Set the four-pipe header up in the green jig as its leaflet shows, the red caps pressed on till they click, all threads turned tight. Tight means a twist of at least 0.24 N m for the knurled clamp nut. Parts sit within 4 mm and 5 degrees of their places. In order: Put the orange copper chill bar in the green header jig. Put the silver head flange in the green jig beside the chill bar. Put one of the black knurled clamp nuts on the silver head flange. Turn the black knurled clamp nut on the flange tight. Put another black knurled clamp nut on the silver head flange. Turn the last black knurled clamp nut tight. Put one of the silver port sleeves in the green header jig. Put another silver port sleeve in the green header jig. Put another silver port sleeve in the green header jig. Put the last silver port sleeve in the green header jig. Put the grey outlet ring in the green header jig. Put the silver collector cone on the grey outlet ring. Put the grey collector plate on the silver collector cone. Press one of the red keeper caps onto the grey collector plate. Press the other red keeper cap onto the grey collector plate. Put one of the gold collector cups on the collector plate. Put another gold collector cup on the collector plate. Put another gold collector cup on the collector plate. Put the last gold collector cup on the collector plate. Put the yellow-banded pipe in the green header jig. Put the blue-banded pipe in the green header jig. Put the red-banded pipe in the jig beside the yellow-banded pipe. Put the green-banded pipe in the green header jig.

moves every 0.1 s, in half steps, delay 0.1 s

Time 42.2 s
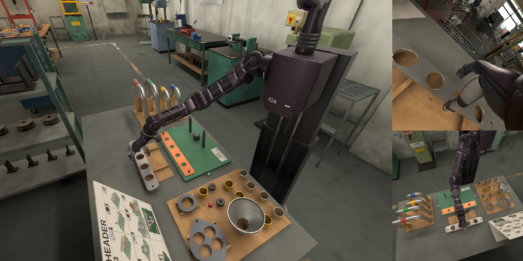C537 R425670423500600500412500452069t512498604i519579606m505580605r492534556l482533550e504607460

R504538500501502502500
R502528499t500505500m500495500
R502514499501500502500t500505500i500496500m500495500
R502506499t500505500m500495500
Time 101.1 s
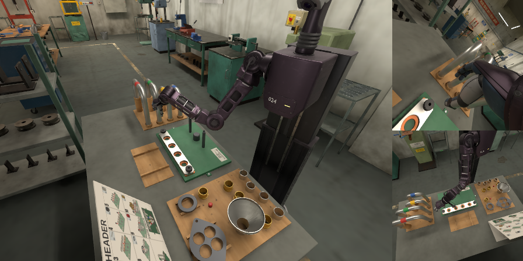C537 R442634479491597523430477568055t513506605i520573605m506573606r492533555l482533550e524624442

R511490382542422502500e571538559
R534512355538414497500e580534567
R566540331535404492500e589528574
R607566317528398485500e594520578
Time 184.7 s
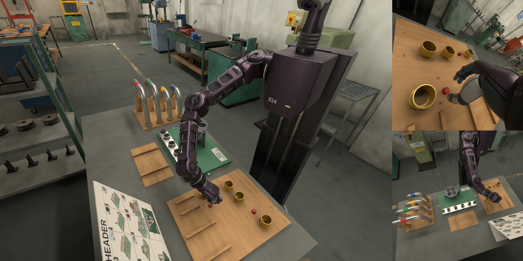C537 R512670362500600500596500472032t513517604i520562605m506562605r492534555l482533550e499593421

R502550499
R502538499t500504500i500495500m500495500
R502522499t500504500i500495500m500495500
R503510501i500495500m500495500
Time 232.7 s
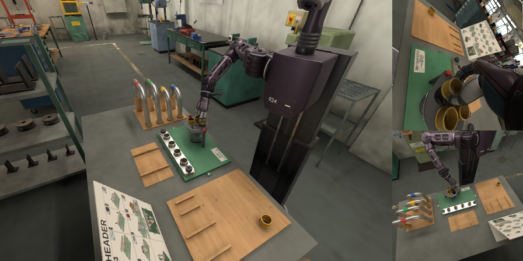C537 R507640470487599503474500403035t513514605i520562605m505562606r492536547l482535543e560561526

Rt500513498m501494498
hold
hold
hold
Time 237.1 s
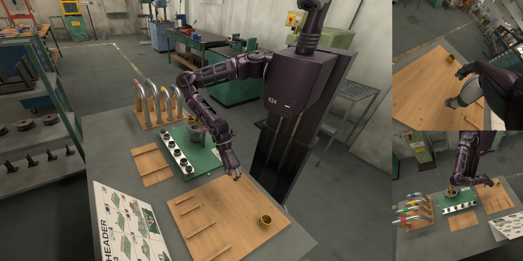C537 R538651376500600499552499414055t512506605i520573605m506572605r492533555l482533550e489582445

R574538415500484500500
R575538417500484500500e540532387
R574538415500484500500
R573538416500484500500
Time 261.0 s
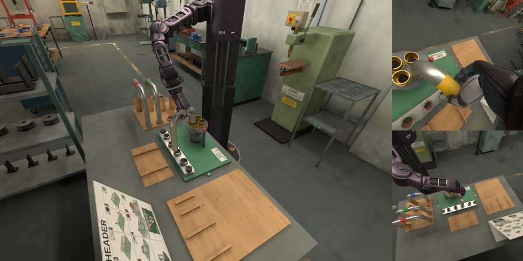C537 R480618447481597517575526438029t513513605i519554606m504554606r490554602l477548592e452538508

hold
R504494502
R503494505
hold
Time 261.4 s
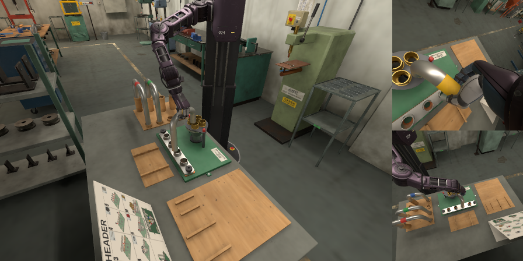C537 R480618447480597517575526439029t513513605i519554606m504554606r490554602l477548592e452538508

hold
hold
R516500499501500502500t498525494i498484494m500491496r500498499
R525506498499498503500
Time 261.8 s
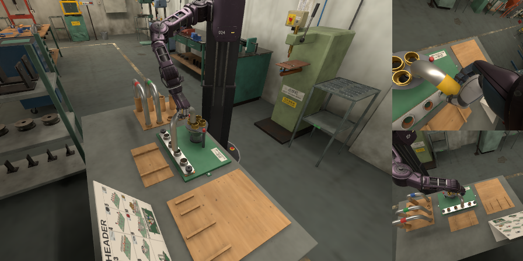C537 R480618447480597517575526439029t513513605i519554606m504554606r490554602l477548592e452538508

R522508498
R512508500
R504508502
R502506503
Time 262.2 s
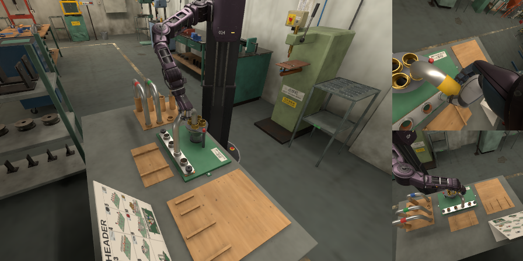C537 R483620446479596516575526439029t511513605i518554606m503554606r490555602l477548592e454540506

R502502503t501525494
hold
hold
hold
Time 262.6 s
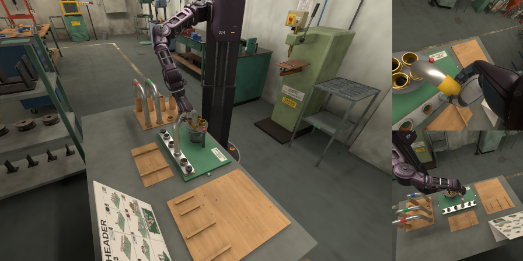C537 R483621446479596516575526439029t512513605i517554606m503554606r490555602l477548592e455540506

hold
hold
hold
R502494503
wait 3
R502510503
R502524503
R502532503
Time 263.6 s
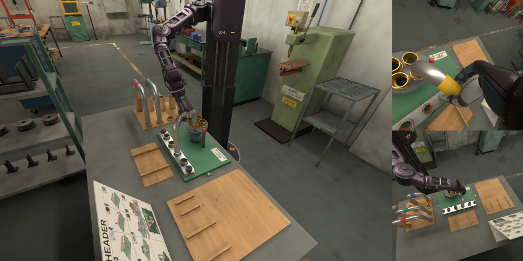C537 R483623446479596516575526439029t512513605i517554606m503554606r490555602l477548592e455542506

R502528503t501519496i499488496m500493497r500499500
R504518502t500507499i500496499m500497499
R504508502t500499500i500501500m500501500r500501500l500501500
Rt500497500i500503500m500503500r500503500l500504500
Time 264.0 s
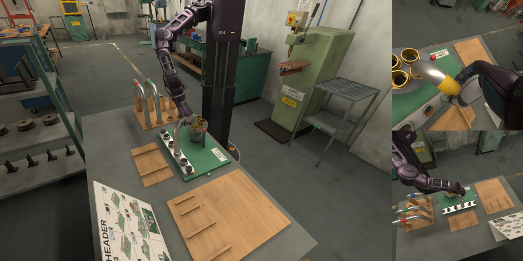C537 R483628446480597516575526439030t512512605i517554606m503554606r490555602l477548592e457545506

R501498502t499496500i500505500m500505500r500505500l500506500
Rt500489499i500518498m500515499r500513500l500521501
R501492502t500494499i500515499r500513500l500517501
R502456503t501500500i500510500
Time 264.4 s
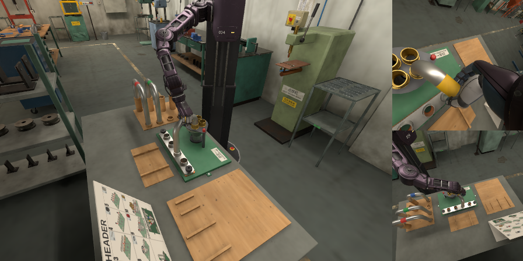C537 R483628446479596516575526439048t512504604i517565606m503564606r490564602l476562593e457545506

R503418508i500503500m500504500r500505500l501508499e462444507
R498410530500490500500e447436521
R491426560500478500500t500502500
R485454592500468500500r500501500
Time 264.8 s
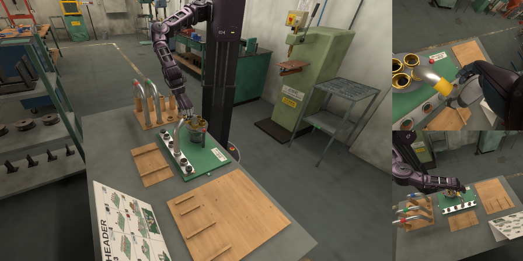C537 R482615449478596515577526442052t513506605i517572605m503571605r489571602l477573592e448534510

R483476612502464499500i500499500l500501499
R483494622503464501500
R483506622503464501500l500500499
R483512622502464499500e456486573
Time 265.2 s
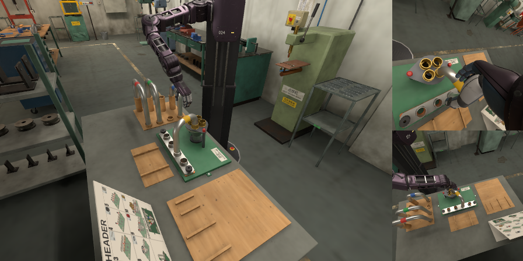C537 R478610470475596509588527461051t513507604i517571605m503571605r489572602l477574591e436531524

R483514622502462499500
R483512622502464499500l500500501
R483512622503464501500
R481512623503464501500
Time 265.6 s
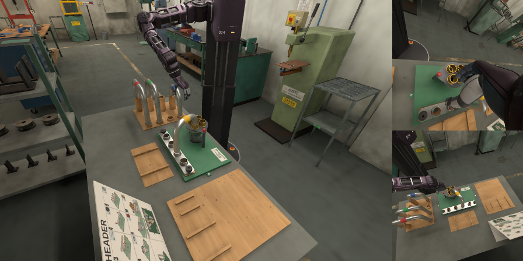C537 R475613493474596503595526484051t513507604i517571605m503571605r489572602l477574592e429529539

R483510622502464499500
R483510622502464499500
R482510621502464499500
R482510621503464501500
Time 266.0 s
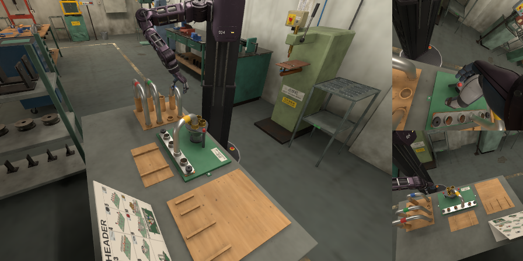C537 R471615516474597497596526507051t513507604i517571605m503571605r489572602l477573592e426526554

R480512619503464501500
R482514618500464500500
R481518616500464500500
R484522605502468499500
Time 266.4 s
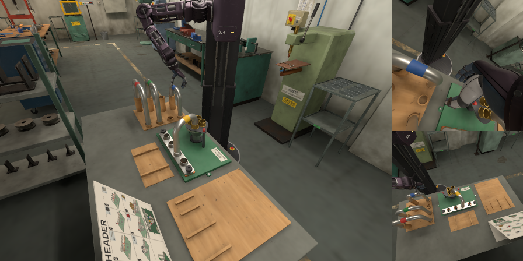C537 R466618539475596491592526530051t513507604i517571605m503571605r489572602l477573592e425521567

R486522587503472501500
R493516552501482502500
hold
hold
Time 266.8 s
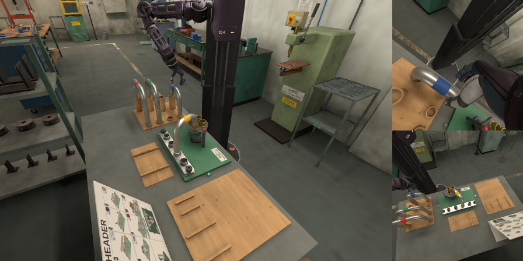C537 R464621554477596487585527545051t513507604i517571605m503571605r489572602l477573592e425519570

hold
hold
hold
R502502496
hold
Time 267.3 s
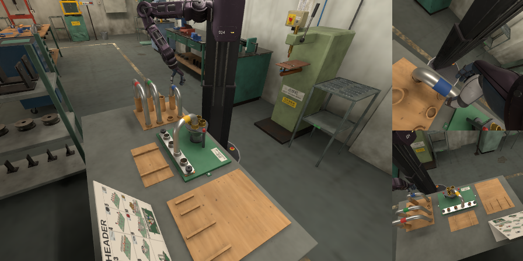C537 R464621554477596487585527545051t513507604i517571605m503571605r489572602l477573592e425520570

hold
R503500498
hold
hold
R503526501
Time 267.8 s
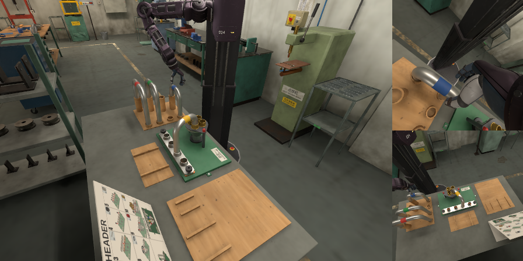C537 R464622553477596488585526545051t513507604i517571605m503571605r489572602l477573592e425520569

R503550501502500499500t500505500i500495500m500495500r500495500l500497500
R502554499
R502540496t500505500i500495500m500495500r500495500
R503524501t500504500i500495500m500495500r500495500l500498499
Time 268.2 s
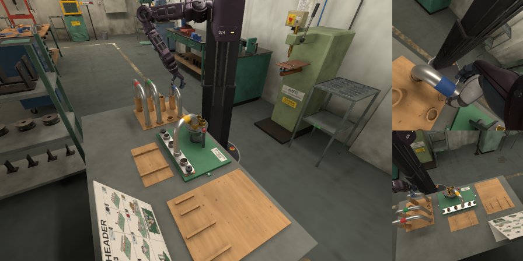C537 R464630553477597488585526545043t513511604i517567605m503567605r489567602l477570592e425526562

Rt500504500i500495500m500495500r500495500l500497499
R503502501t500499500i500495500m500495500r500495500l500497500
Ri500495500m500495500r500495500l500495500
Rt500498500i500495500m500495500r500495500l500495500
